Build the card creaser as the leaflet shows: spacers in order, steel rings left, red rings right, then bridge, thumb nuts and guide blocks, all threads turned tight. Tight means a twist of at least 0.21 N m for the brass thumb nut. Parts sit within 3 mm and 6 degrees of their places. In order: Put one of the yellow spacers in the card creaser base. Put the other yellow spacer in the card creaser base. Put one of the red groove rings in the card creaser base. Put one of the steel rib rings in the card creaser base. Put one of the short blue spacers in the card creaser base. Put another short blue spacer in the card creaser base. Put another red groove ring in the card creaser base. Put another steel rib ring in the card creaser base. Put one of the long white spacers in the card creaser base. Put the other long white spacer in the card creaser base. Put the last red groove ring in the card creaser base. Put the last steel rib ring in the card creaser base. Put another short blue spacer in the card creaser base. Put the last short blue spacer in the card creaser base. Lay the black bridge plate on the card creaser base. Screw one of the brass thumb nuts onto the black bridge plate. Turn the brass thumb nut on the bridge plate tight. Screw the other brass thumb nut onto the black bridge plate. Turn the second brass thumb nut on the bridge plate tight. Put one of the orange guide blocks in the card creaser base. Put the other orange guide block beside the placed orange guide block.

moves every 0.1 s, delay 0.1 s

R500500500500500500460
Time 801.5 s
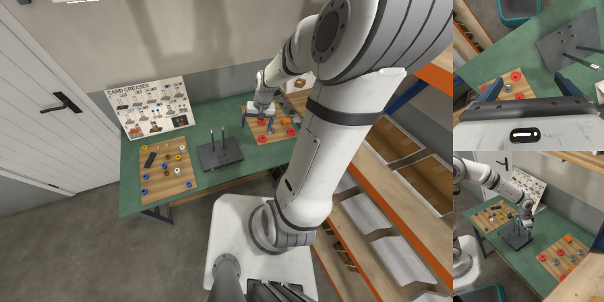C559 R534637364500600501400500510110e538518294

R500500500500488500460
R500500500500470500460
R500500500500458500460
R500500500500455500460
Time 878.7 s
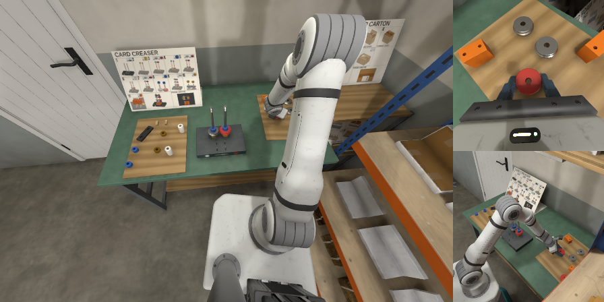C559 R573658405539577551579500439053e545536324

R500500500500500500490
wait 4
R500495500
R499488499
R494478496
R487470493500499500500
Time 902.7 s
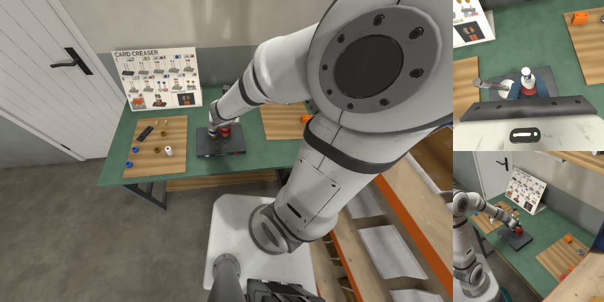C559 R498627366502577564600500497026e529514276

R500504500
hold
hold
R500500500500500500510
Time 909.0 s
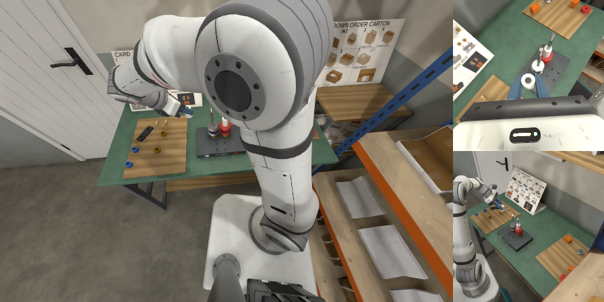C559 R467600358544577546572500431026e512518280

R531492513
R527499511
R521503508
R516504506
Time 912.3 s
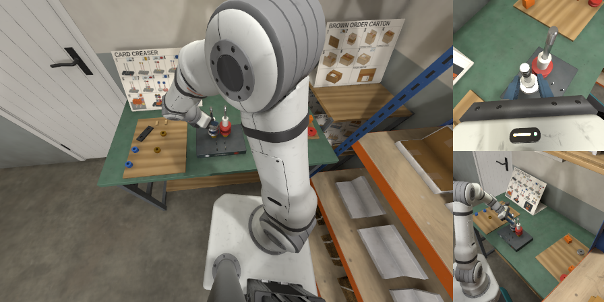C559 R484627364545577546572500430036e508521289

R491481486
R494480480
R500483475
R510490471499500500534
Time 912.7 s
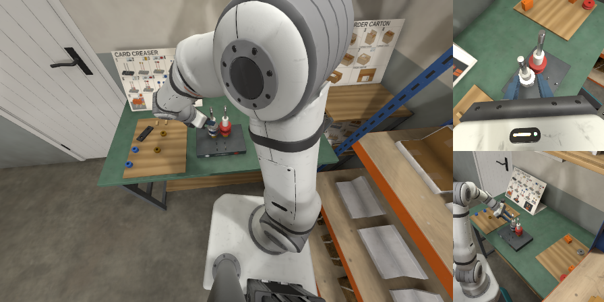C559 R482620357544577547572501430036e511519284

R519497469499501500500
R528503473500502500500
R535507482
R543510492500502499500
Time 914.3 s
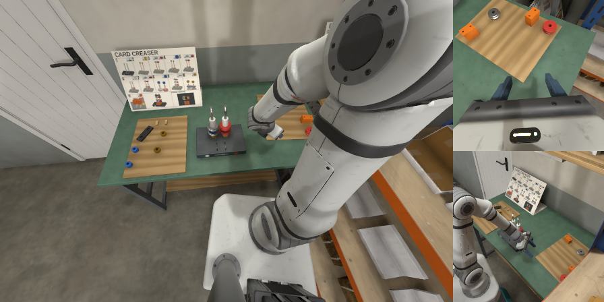C559 R557636357549577541564500423070e535514280

R550512517500502499500
R550513517501502499500
R550513517501502500500
R550513517500502500500
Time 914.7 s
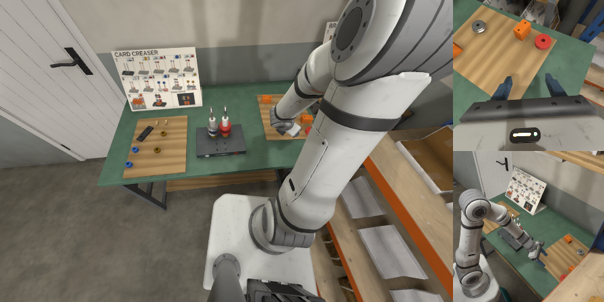C559 R581642365550577539561500421070e545518294

R550513516500502499500
R548513516501502499500
R545512514
R539511512
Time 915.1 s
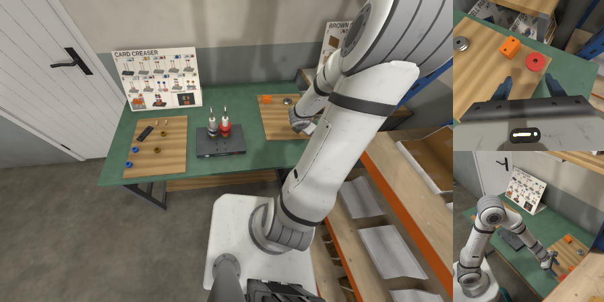C559 R599647370551577538559500419070e553522301

R531510509
R522508507
R514505504
R508502502
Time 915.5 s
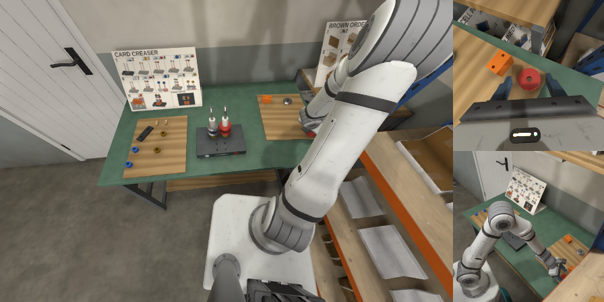C559 R612652374552577538559500419070e562527308

hold
R500500500500501500500
hold
hold
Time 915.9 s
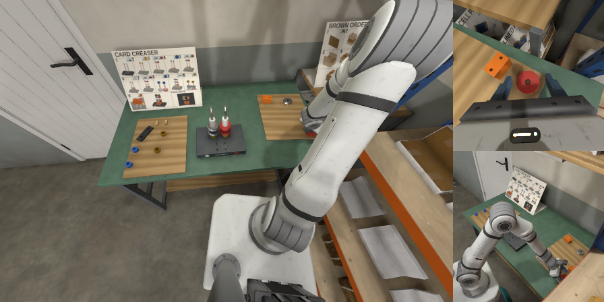C559 R613652374552577538559500419070e562528308

hold
R501502501
R501505502
R501509502
R500510501
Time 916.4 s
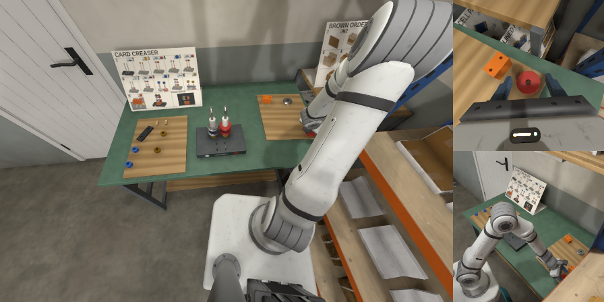C559 R613654374552577538559500419070e563529310

R500507500
R500504500500500500460
R500503500500500500460
R500502500500500500460
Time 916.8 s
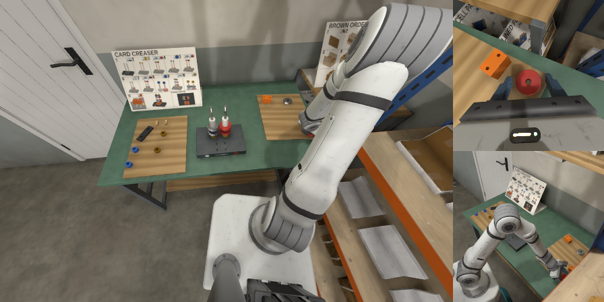C559 R613656374552577538559500419069e564530312

R500501500500500500460
R500500500500500500460
R500500500500500500490
R500500500500500500490
R500500500500500500490
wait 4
R499495500
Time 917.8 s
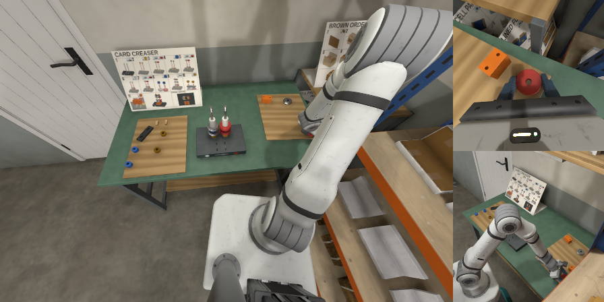C559 R613657375552577538559500419052e564530312

R498488500
R491479499500499500500
R482472498500498500500
R470468497500495500500
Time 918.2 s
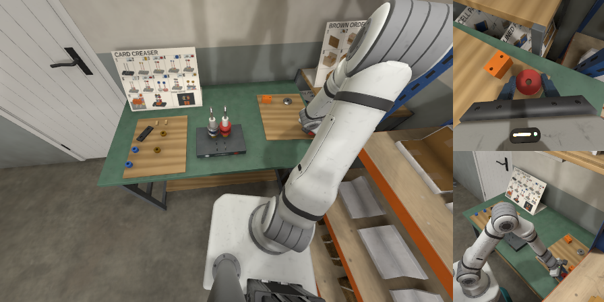C559 R611652374552577538559500419052e561528308

R460467497500492500500
R455467497500489500500
R453469497500487500500
R452471497500486500500
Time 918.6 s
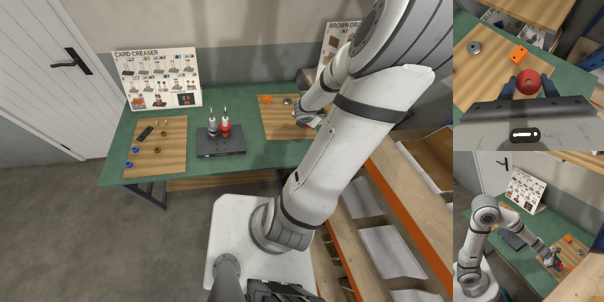C559 R593636373547576545570500428052e548517290

R451472497499486501500
R450472497499486501500
R450473497500486500500
R450474497500486500500
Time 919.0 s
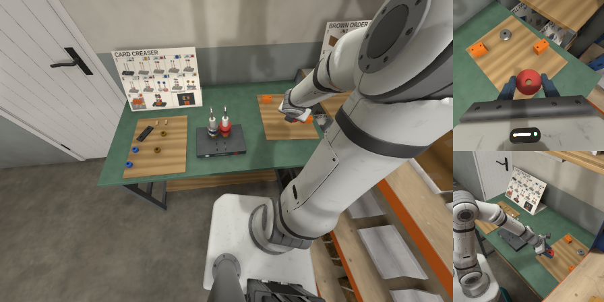C559 R574625372538577552581500442052e542513278

R450474497500486501500
R449474497500486501500
R448475497500486501500
R448477497499485500500
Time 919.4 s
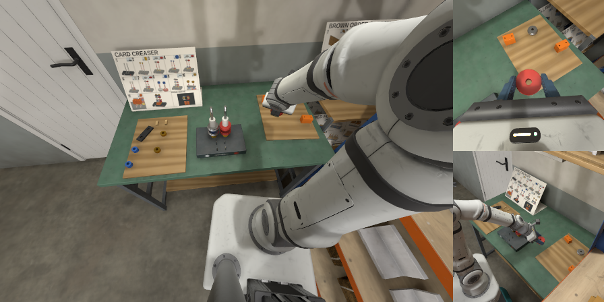C559 R552613370526576559592500460052e539512263

R447478497499485500500
R446480497500486501500
R446483497500486501500
R449488497500488500500
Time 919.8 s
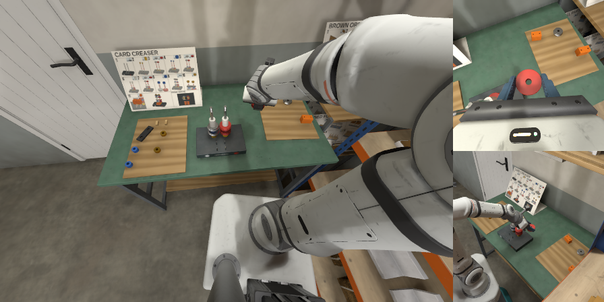C559 R526603368512576563598500482052e541512254

R452493498500490500500
R458498498500493501500
R465501498500496501500
R473504498
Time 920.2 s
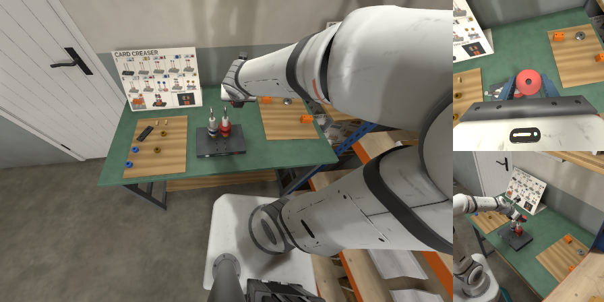C559 R507600367503576564600500495052e541512257

R479505499500499500500
R486504500
R492503500
hold
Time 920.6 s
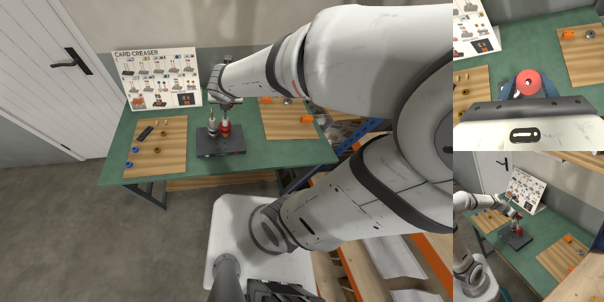C559 R499602367503576564600500496052e539512260

hold
R500500500
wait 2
R500501500
R500502500
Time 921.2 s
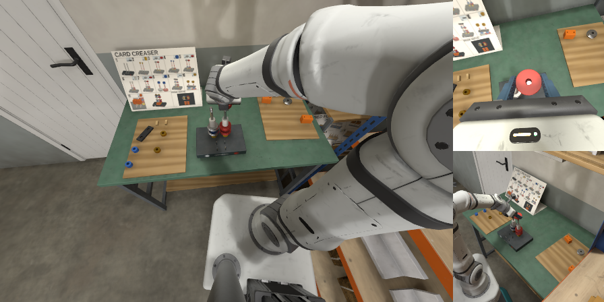C559 R498603367502576564600500496052e539512260

R500504500
R500506500
R500510500
R500515500
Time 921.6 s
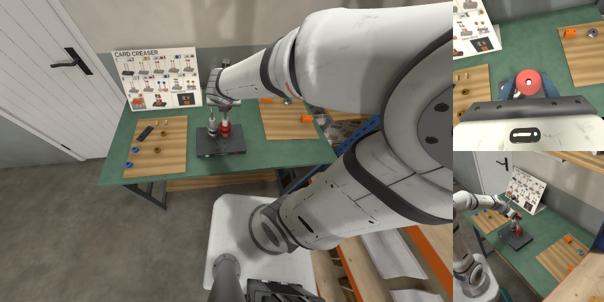C559 R498605367502577564600500496052e538512261

R500522500
R500527500
R499526500
R500522499
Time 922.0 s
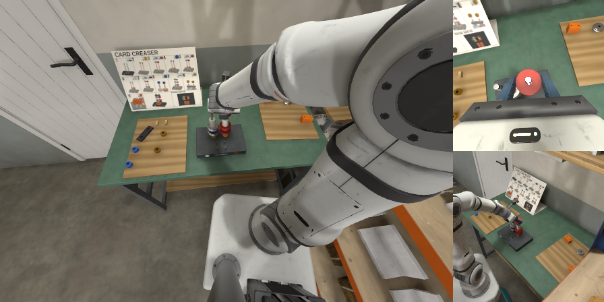C559 R498616367503577564600500496052e534512268

R500514500
R500508500
R500504500
hold
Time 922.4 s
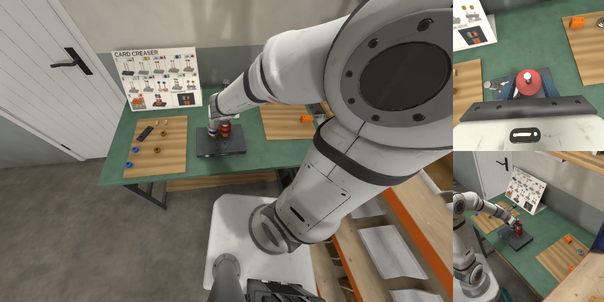C559 R498621367502577564600500496052e532513271

hold
R500500500500500500511
hold
hold
hold
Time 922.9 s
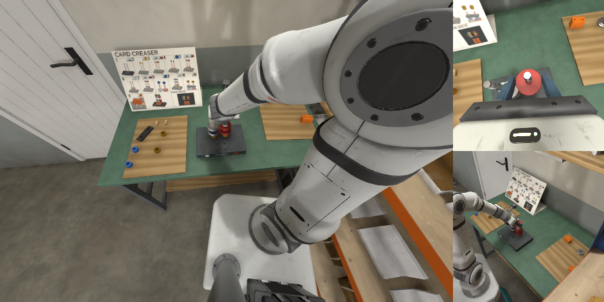C559 R498621367502576564600500496063e532513271

R500499500
R500495498
R500488496
R501477493
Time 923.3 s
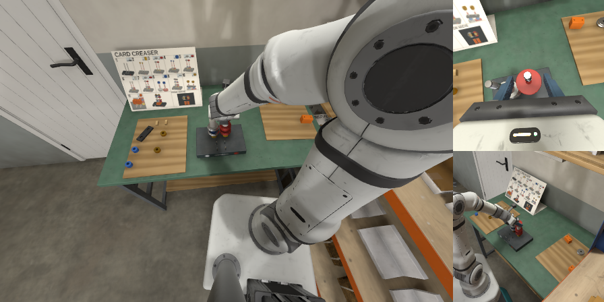C559 R498618366502576564600500496063e534512269

R502468492
R505461493499502500500
R508460496499503500507
R513468503500504500500
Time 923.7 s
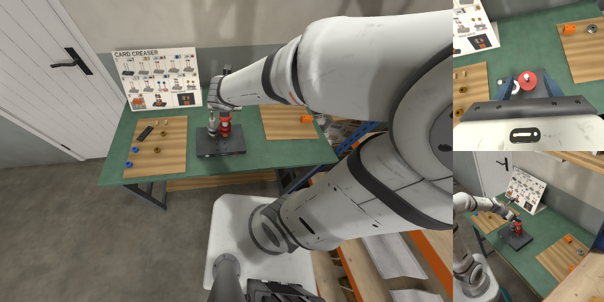C559 R500602363504577564600500494066e541512257

R519479511500504500500
R525493519500506500500
R531505525500507500500
R537514530500508500500
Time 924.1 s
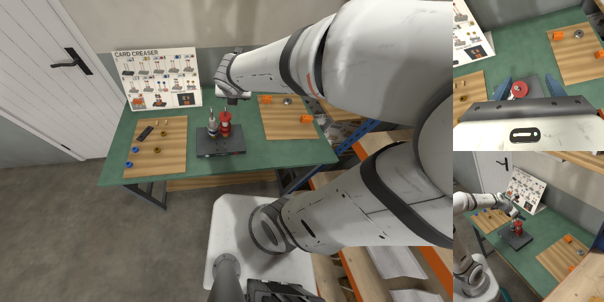C559 R510598370509577563599500486070e540512258

R541519532500510499500
R541522532501510499500
R540523532501510500500
R541524531500510500500
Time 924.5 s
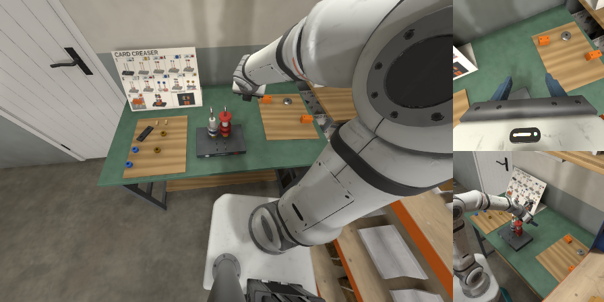C559 R528607384518577561596500472070e536513272

R541525531500510499500
R540526531501510499500
R540526531501510500500
R539526530500510500500
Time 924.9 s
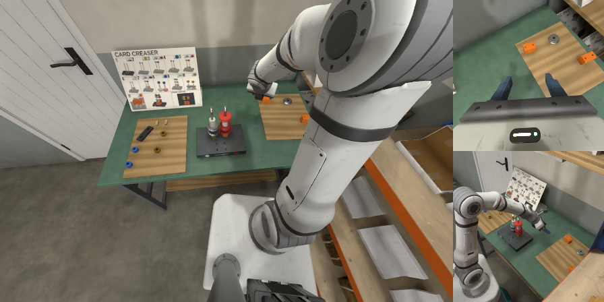C559 R546619398527577558591500458070e537517291

R539526530500510499500
R539526531501510499500
R539527531501509500500
R539527530501509500500
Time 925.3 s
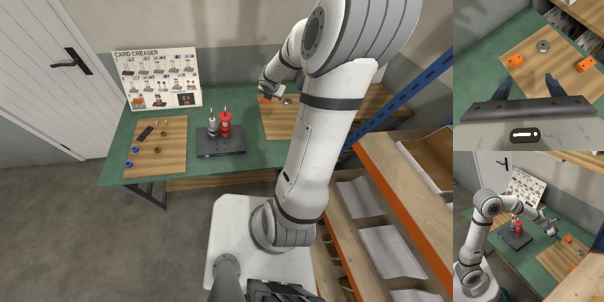C559 R561628410534577554585500447070e539523305

R539526530500510500500
R539526531500510499500
R538527531501509499500
R536525528501507500500
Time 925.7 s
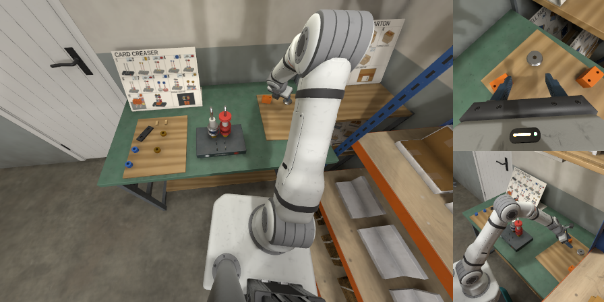C559 R580642424542577548575500434070e547537326

R533523526500504500500
R527519522500502500500
R521515517
R514509511501500499500
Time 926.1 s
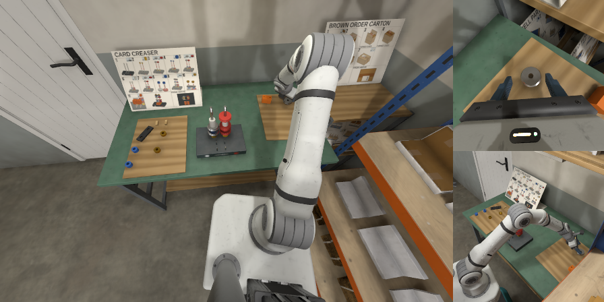C559 R591650433544577546572500431070e552546334

R509506506
R503503503
hold
hold
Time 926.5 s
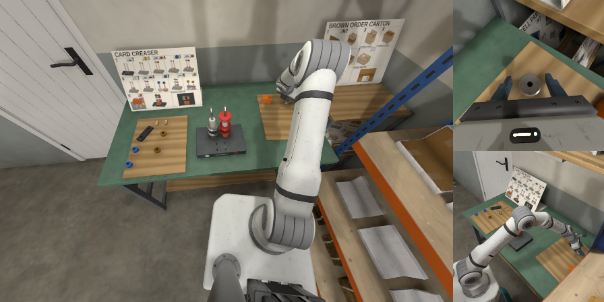C559 R595652436545577546572500431070e554550337

R500499500
R500500500
R500502498
R499506496
R500509497
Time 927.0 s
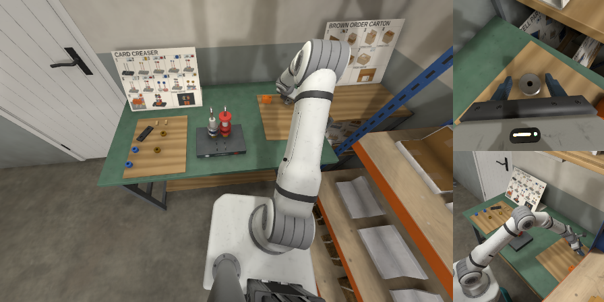C559 R595653435545577546572500431070e554550337

R500511499
R500509500
R500505500500500500460
R500502499500500500460
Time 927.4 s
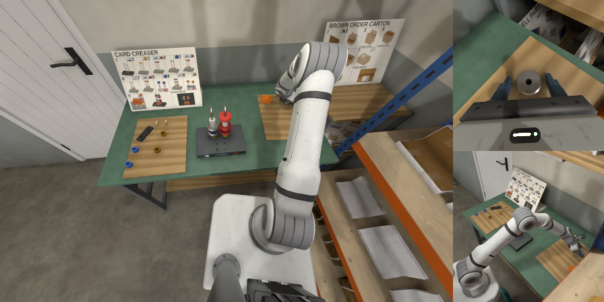C559 R595657435545577546572500431070e555552338

R500501499500500500460
R500501500500500500460
R500500500500500500490
R500500500500500500490
R500500500500500500490
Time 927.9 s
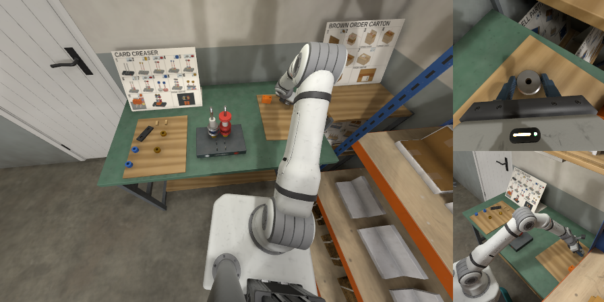C559 R595657435545577546572500431054e555552338

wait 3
R500496500
R498490499
R493480495
R485474490
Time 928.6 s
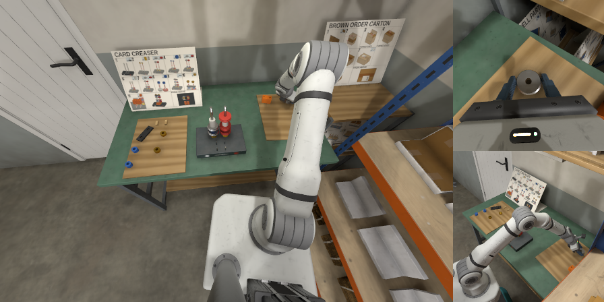C559 R593653434545577546572500431054e554549336

R475470484
R467470479
R462470476
R461472474
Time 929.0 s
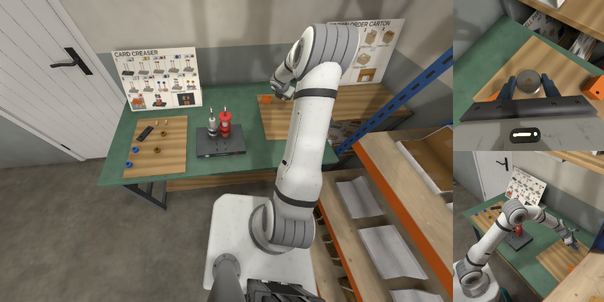C559 R580641425545576546572500431054e546538326

R460473474
R460474474
R460475474
R459475474
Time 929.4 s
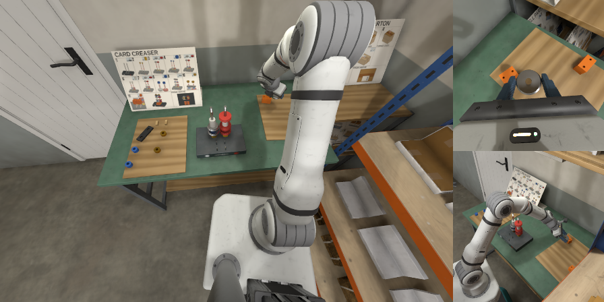C559 R562630414545577546572500431054e538528314

R458475474
R458476473
R459477473
R459477474
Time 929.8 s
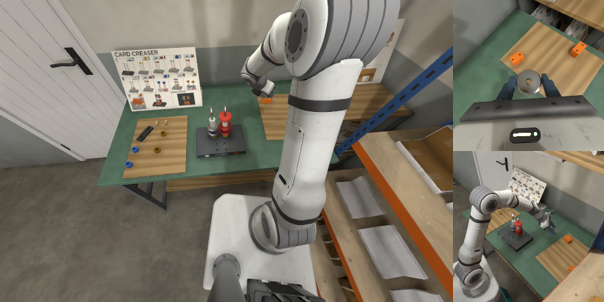C559 R544619402545577546572500431054e532521301

R458476474
R458477473
R458477473
R458478473
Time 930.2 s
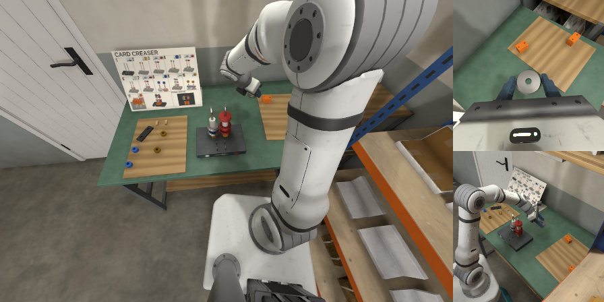C559 R526609391545577546572500431054e528517289

R458478474
R458479474
R458481474
R458483474
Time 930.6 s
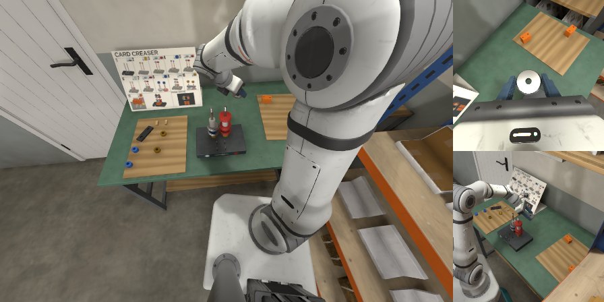C559 R510602381545577546572500431054e526515283

R461490475
R465498478
R469503481
R473506484
